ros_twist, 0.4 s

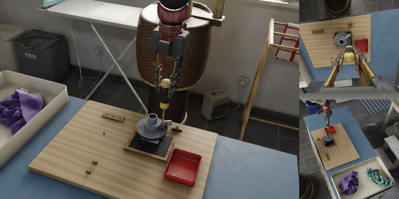R 625 210 290, 0 0 -100, -3 100 0, 31. Camera 1292 459 759, -74 -33 -59, -44 90 4

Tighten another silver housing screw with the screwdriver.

twist: {linear: {x: -0.004, y: 0.008, z: 0.001}, angular: {x: 0.00, y: 0.01, z: 2.25}}
gripper: {position: 0.000}
